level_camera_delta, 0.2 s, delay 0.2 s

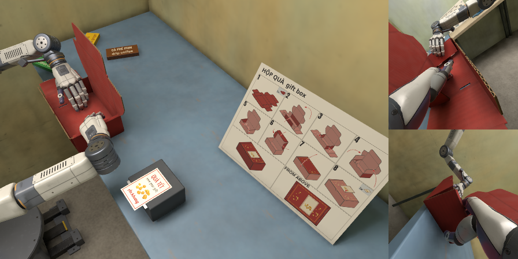R -304 766 645, 9 78 62, -69 -41 60, 47, tips 16 18 124, 22 82 126, 4 77 125, -13 75 122, -28 77 110. L -453 803 826, 13 97 -22, -60 26 76, 0, tips 56 -104 74, 21 -106 124, 5 -105 125, -12 -107 122, -28 -98 105. Camera 1604, 0 76 65, 100 1 0

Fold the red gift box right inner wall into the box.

R495503496462509515494t500501500i499495500m500496500r500500500l500500500 L498515502501500506500t499500501i500499500m497509503r500499500l500500500
